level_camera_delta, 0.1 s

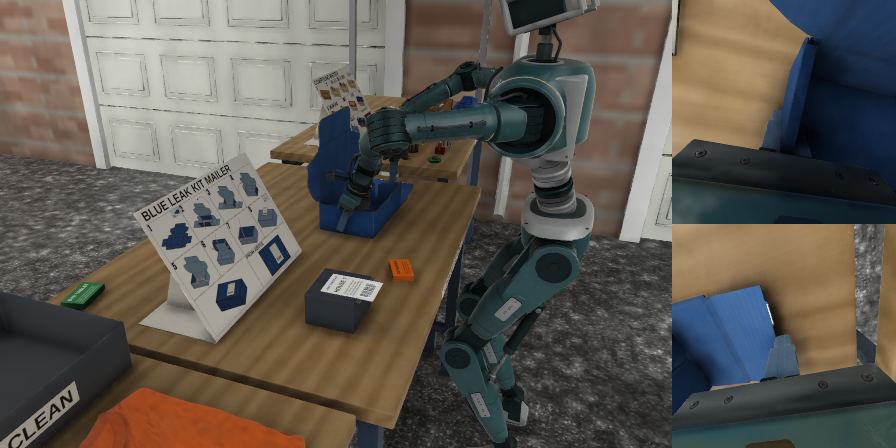R 195 638 1766, -4 100 -8, 41 9 91, 0. L 13 643 1384, -33 93 14, 41 1 91, 9. Base. Camera 666, 0 42 91, 100 1 0

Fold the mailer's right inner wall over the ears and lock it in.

R493477484481499508500 L501505502501501501499 B500500500
